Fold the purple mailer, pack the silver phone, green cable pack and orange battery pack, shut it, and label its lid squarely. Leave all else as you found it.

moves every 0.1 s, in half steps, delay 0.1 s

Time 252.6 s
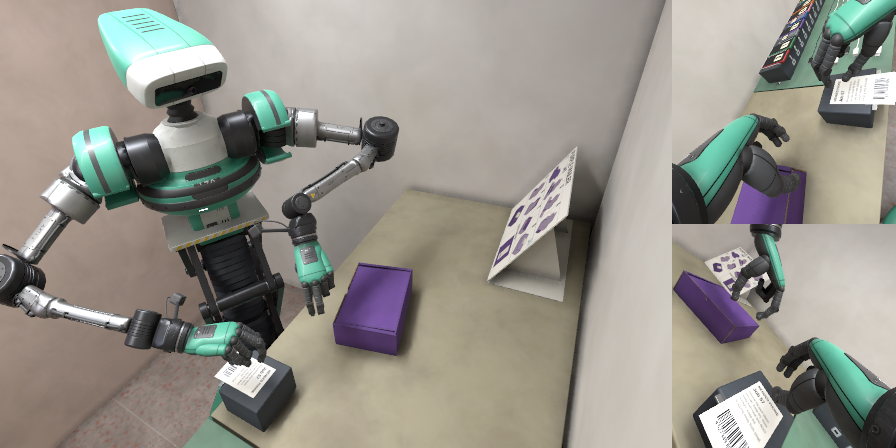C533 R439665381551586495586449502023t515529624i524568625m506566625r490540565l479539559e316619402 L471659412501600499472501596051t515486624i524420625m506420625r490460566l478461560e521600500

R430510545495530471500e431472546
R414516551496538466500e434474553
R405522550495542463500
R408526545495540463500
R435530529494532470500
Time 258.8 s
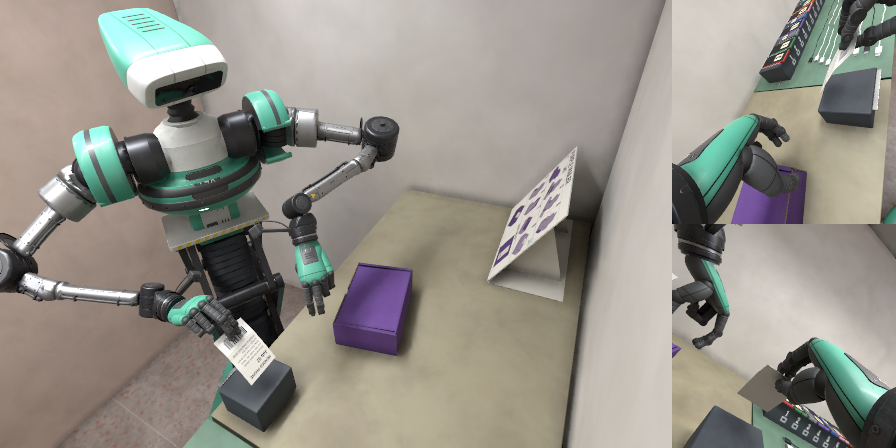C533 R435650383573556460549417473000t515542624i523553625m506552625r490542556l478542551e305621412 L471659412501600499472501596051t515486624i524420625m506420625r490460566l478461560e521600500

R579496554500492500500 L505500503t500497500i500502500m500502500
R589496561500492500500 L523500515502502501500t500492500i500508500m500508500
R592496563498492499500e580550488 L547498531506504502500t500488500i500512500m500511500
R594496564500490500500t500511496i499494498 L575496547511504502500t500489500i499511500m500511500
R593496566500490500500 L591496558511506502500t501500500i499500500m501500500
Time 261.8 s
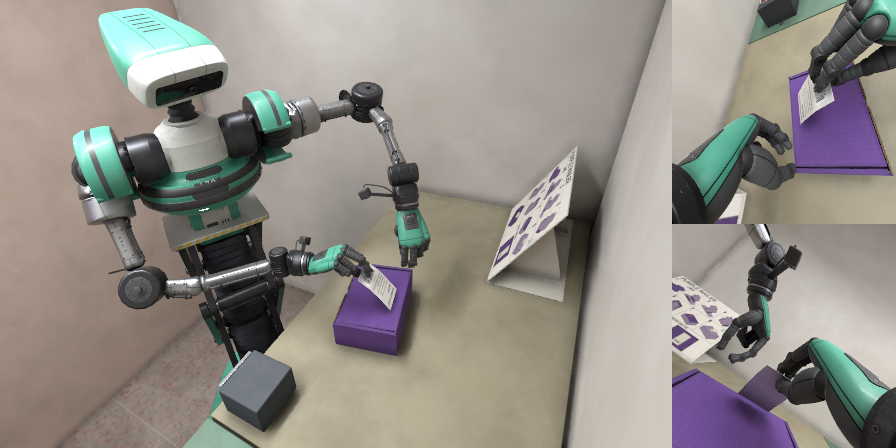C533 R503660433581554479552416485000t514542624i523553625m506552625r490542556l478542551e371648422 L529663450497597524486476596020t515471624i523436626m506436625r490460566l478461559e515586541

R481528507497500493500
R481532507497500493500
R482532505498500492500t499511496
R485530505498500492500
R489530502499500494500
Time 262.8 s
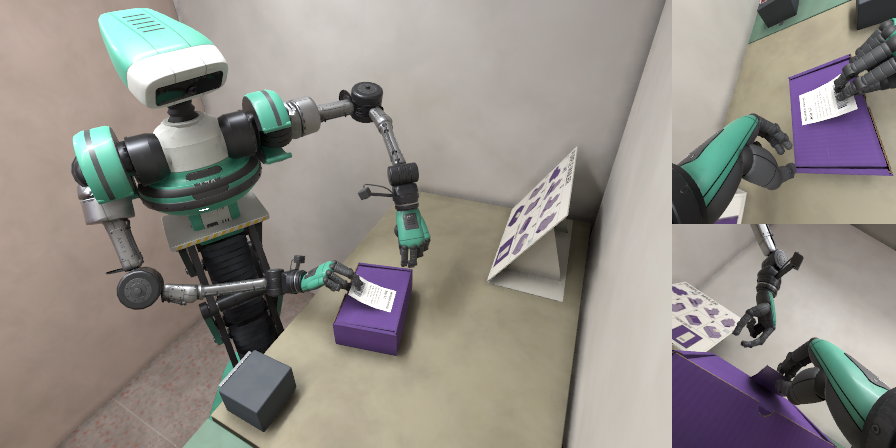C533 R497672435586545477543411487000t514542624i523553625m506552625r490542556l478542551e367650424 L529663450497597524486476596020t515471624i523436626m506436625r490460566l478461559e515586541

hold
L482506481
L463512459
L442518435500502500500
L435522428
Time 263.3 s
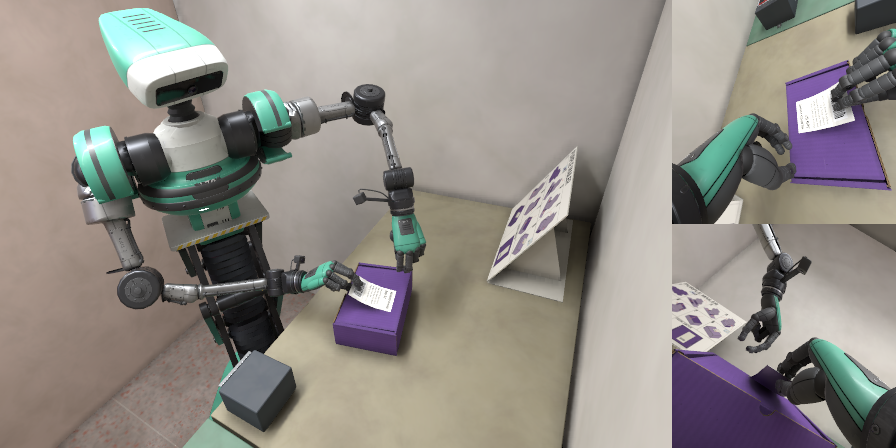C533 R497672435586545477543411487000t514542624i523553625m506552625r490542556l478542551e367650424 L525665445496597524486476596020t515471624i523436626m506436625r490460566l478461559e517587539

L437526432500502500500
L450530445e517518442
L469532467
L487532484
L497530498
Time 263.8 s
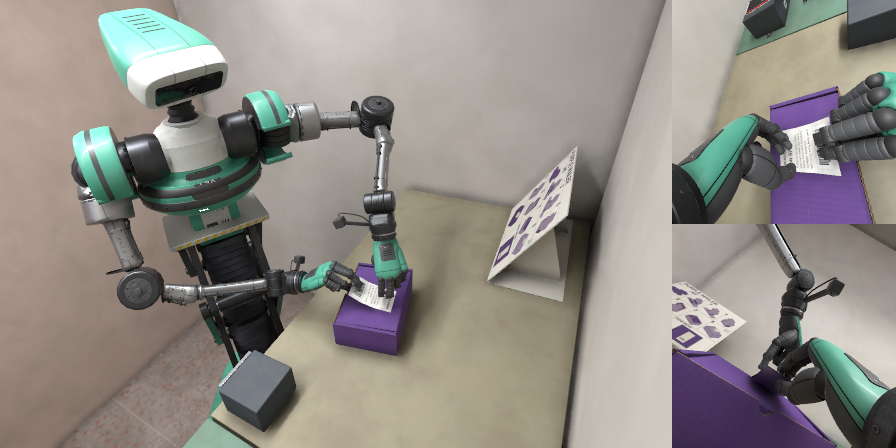C533 R497672435586545477543411487000t514542624i523553625m506552625r490542556l478542551e367650424 L512672432497597524487476596020t515471624i523436626m506436625r490460566l478461559e521592524

Rt500508497i499496498m500493497 L500524500
Rt500503499i500499499m500498499 L500514500
Rt500499500i500501500m500501500
Rt500499500i500501500m499502500 L499506504
Rt500498500i500502500m500502500 Li501497500
Rt500497500i500503500m500503500
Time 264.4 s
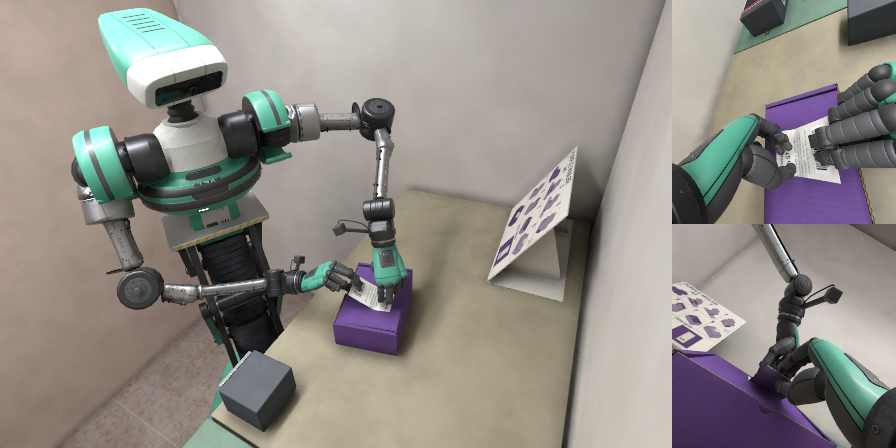C533 R497672435586545477543411487000t514541624i523554625m506554625r490542556l478542551e367650424 L512675431497597523487477596019t515471624i523438625m506436625r490460566l478461559e521594523

Rt500493500i500506500m500506500r500499501l500499501 Li501497501
Rt500492500m500506500r500497503l501498504
Rt500492500r500498506l500499503 Li501497501
Rl501498505 Li501496501
R500500500t501497501r500500503l500500503 Lm501499500
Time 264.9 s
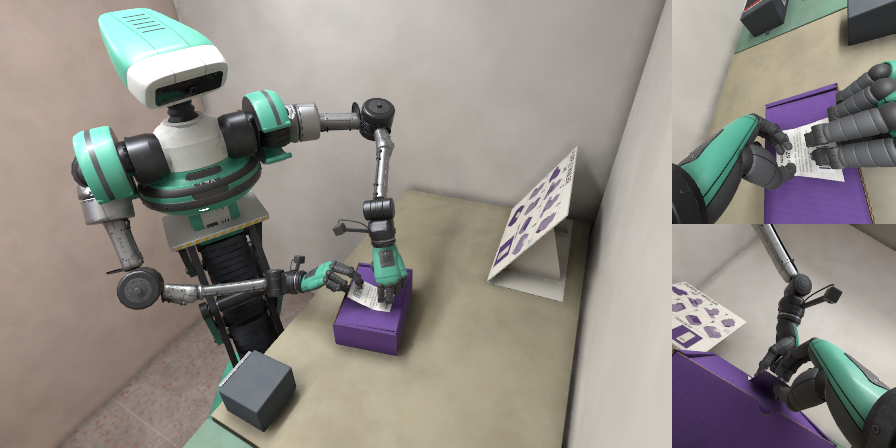C533 R497672435586545477543411487013t515532624i523560625m506561625r490540559l478541554e367650424 L512675431497597523487477596019t515471624i524437625m506436625r490460566l478461559e521594523

R491500503r500500502l500500503
R481500507r500500502l500500502 Li501496502m500498501
R470498509t500501500r500500502 Li501495502
R463496512t500502500r500500502
R460496514t500504499r500500502l500500501 Li500493502
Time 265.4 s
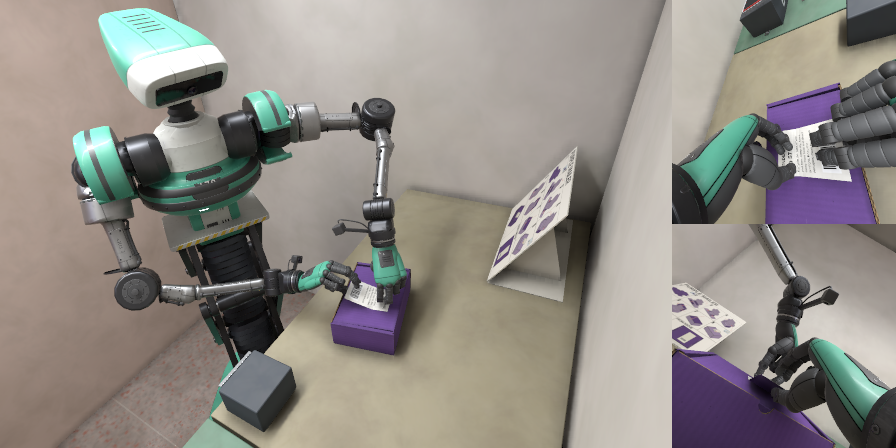C533 R494672436586545477543411487018t515528625i523561625m506561625r490540564l478540558e365651424 L512675431497597523488477596018t515471624i524439625m506436625r490460566l478461559e521594523

R461496512
R467496510l501499501 Li500493501
R476494508
R486496503 Li501493501
hold
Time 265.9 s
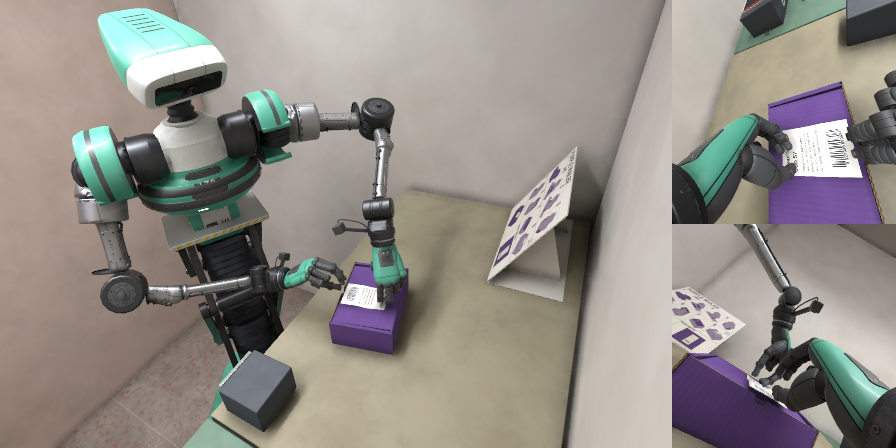C533 R485671439586545477543411487014t516532624i523561625m506561625r490540566l479539559e356652424 L512675431497597523487477596020t515471624i523437625m506435625r490460566l478461559e521594523

hold
Li501493501
hold
Li501492501
Li501493502
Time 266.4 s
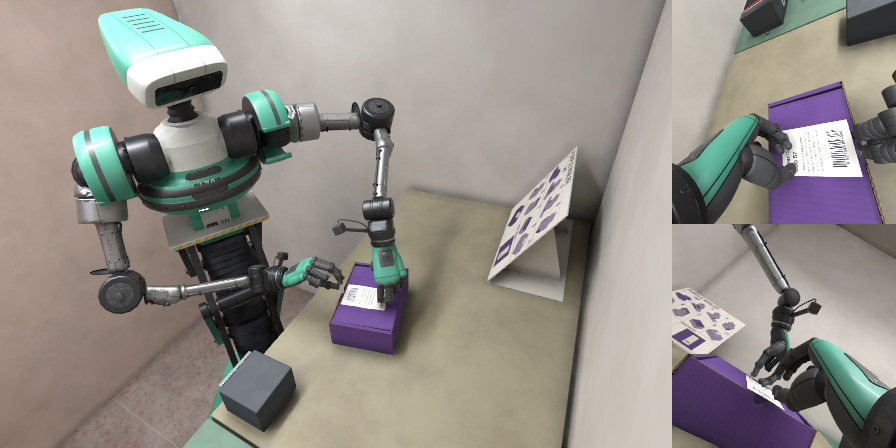C533 R484670439586545477543411487014t516532624i523561625m506561625r490540566l479539559e355652424 L512675431497597523487477596020t515471624i523436625m506435625r490460566l478461559e521594523

R503502499
hold
hold
hold
R495492475500496500500 L502488501m501500500
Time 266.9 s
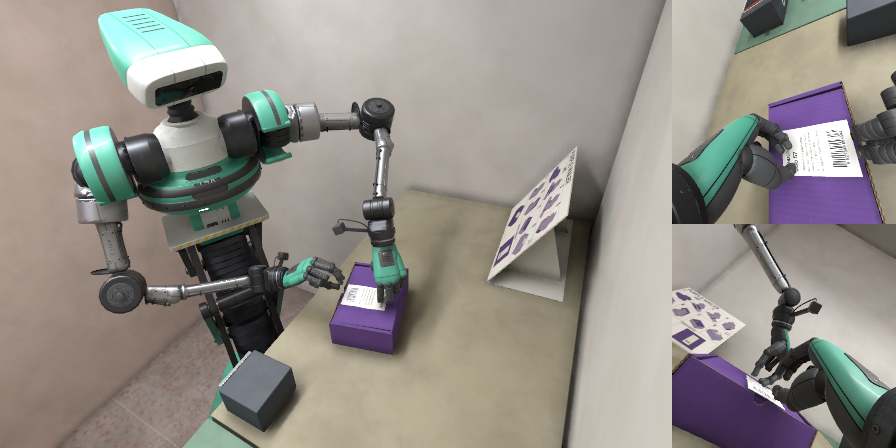C533 R485671439586545477543411487014t516532624i523561625m506561625r490540566l479539559e356652424 L512675431497597523487477596020t515471624i524436625m506435626r490460566l478461559e521594523

R487486451500492500500 L495474504
R478478421498490499500e468462436 L461474512i501497501m500501500
R471474406500488500500t499497500i500504501m500504500e465450426 L426490521503498499500i500504499
R467470397500486500500t499491500i500510501m500509500 L436510520i499506499
R468468395500484500500t500486500i500514500m500514500 L470522509500498500500
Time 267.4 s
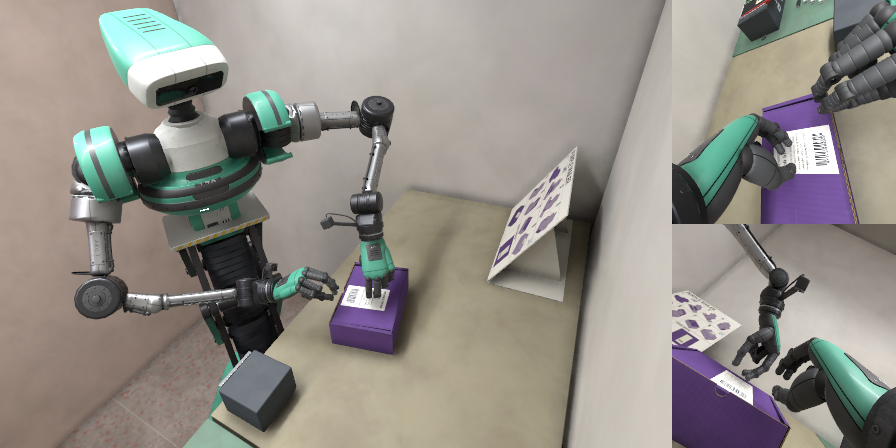C533 R480666423588545483544411491018t515531624i523563625m506563625r490540566l479539559e350646413 L503672434497597524487476596022t515471624i525432626m507436626r490460566l478461559e521593525

R470470396499484502500t500485500i500514500m500514500 L496526502
R473472399499486502500 L503520499
R477476415500488500500t500495500 L502512501
R481480435500490500500m500502500 L501504503i500499500
R488488463 L502490504m500499500
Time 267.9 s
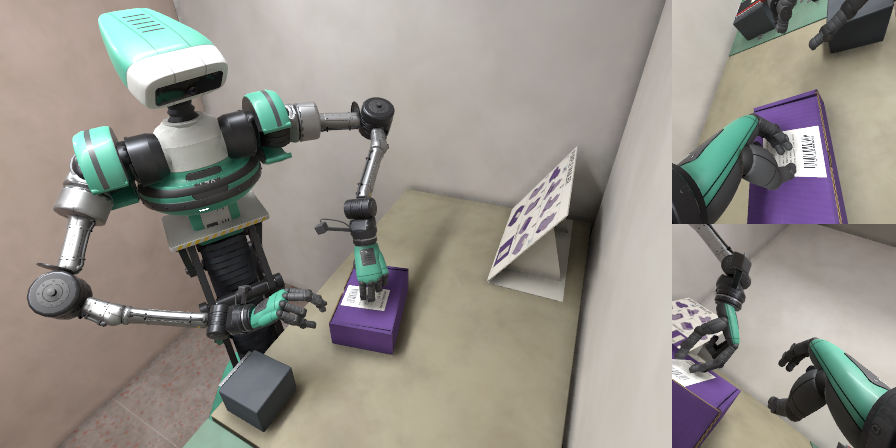C533 R473659400589545494545411497049t515515624i523579626m506579625r490540566l479539559e343630398 L501676434497597523486477596019t515471624i523437625m506437625r490460566l478461559e521594525

L497474505i501498500
L467474510
L437488519
L447510515
L476522508
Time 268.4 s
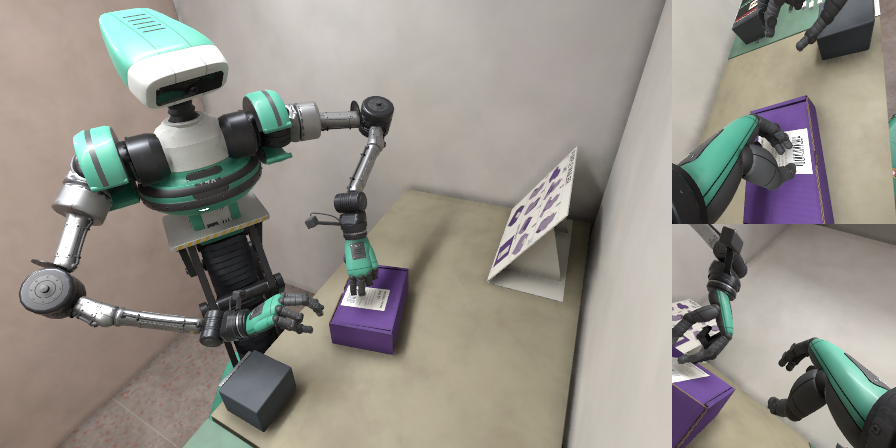C533 R472658397589545495545411497050t515514624i523579626m506579625r490540566l479539559e342626395 L494672437497597524486476596020t515471624i524435625m506436625r490460566l478461559e521593526

L497526501
R503500499 L501520498
L501512498
L501506503i500499501
hold
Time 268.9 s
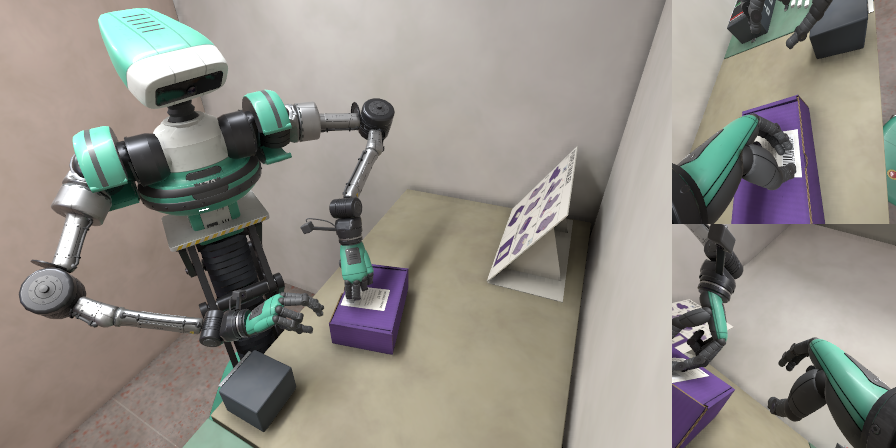C533 R472658397589545495545411497050t515514624i523579626m506579625r490540566l479539559e342626395 L492676437497597523486477596019t515471624i524438624m506437625r490460566l478461559e521595525

Li500497501
hold
Li500497501
hold
Li500496501m500498500
L502502504
L504482505i500496501
L504456508t500503500i500493501m500497500
L507426519t500509500i500490500m500492500
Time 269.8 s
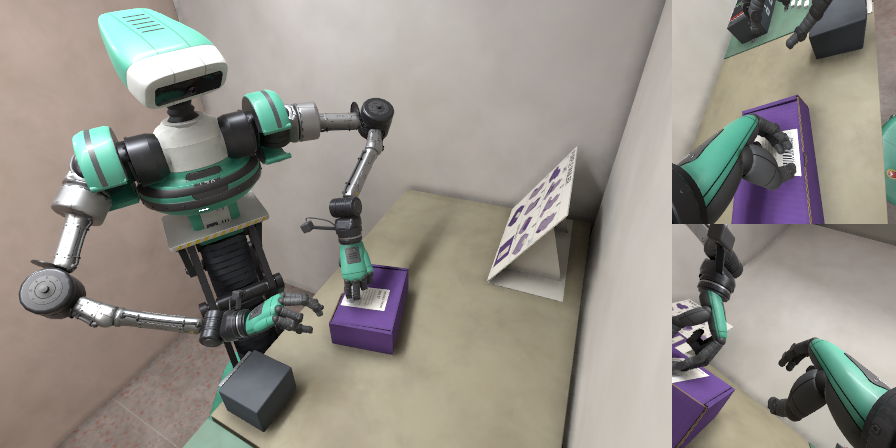C533 R472658397589545495545411497050t515514624i523579626m506579625r490540566l479539559e342626395 L493675438496597524486476596021t515471624i524435626m506435625r490460566l478461559e521594525

L508410532t500514500i500488499m500487500
L512404547t500517500i500486499m500484500
L516410556t500518500i500484500m500483500
L515424553t500518500i500483500m500483500
L513442542t500518500i500483500m500482500
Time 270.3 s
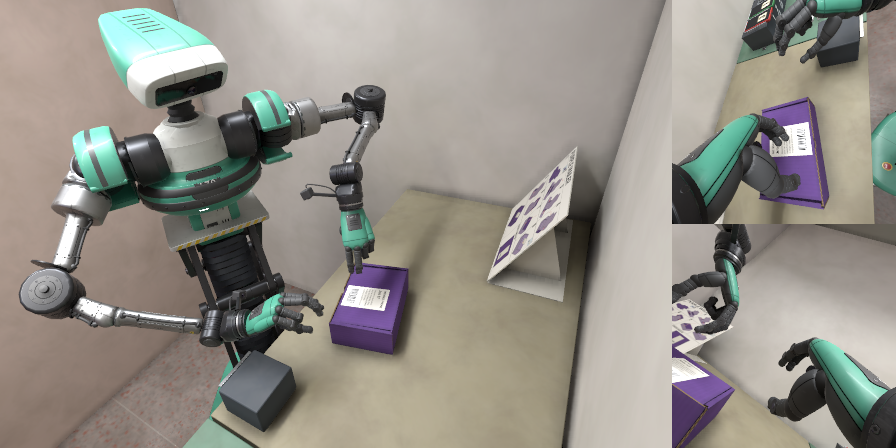C533 R472658397589545495545411497050t515514624i523579626m506579625r490540566l479539559e342626395 L495655446497597523486477596059t515490624i524416625m506416625r490460566l478461559e516587540

L506466523t500517499i500484499m500483500
hold
hold
hold
L502500501
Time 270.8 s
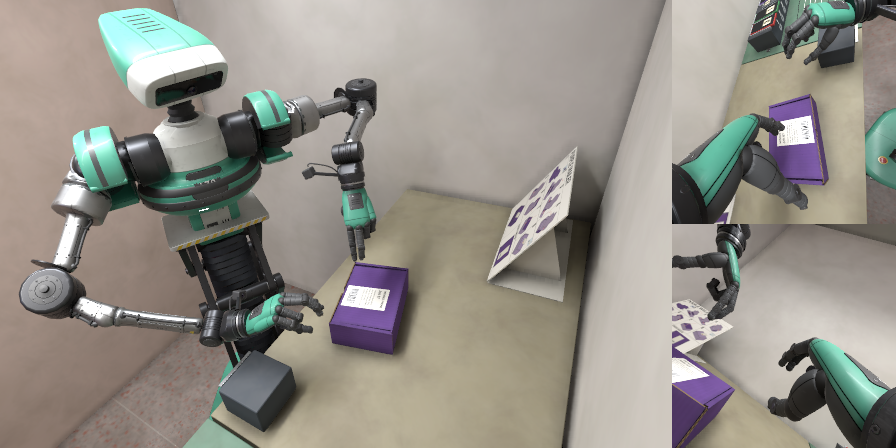C533 R472658397589545495545411497050t515514624i523579626m506579625r490540566l479539559e342626395 L497647452497597524486476596096t515512623i524394624m507394625r490460566l478461559e512584547

hold
hold
hold
hold
hold
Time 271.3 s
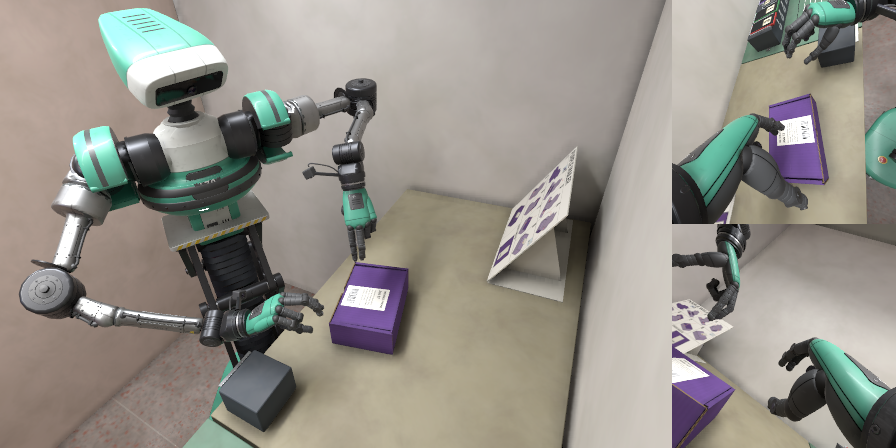C533 R472658397589545495545411497050t515514624i523579626m506579625r490540566l479539559e342626395 L497647452497597524486476596096t515512623i524394624m507394625r490460566l478461559e512584547

hold
hold
hold
hold
hold
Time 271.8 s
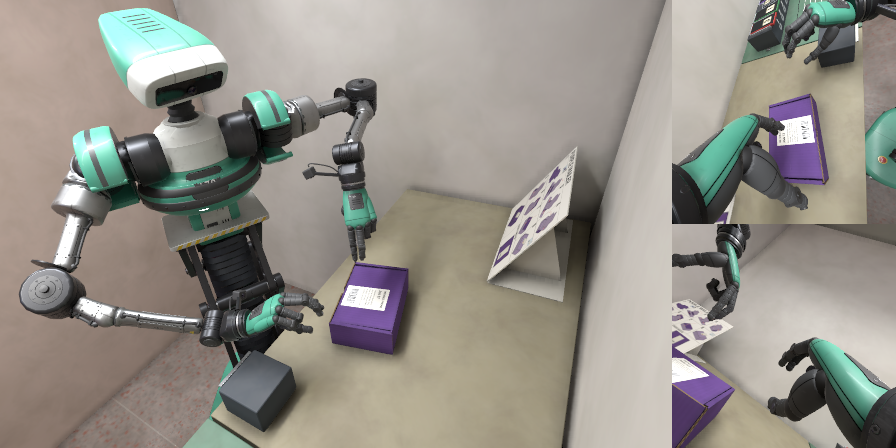C533 R472658397589545495545411497050t515514624i523579626m506579625r490540566l479539559e342626395 L497647452497597524486476596096t515512623i524394624m507394625r490460566l478461559e512584547

hold
hold
hold
hold
hold
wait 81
done
